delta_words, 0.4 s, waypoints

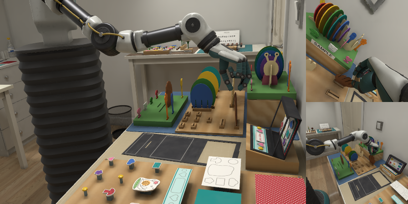R 232 251 845, 5 99 -12, 95 -9 -30, 13, tips 15 33 124, 23 60 125, 6 61 125, -10 41 66, -21 39 59. Base. Camera 383, -3 31 95, 100 9 0

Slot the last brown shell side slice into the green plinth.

R down 29 tipaway 0 close 1t500500500i500500500r500500500l500500500 B500500500
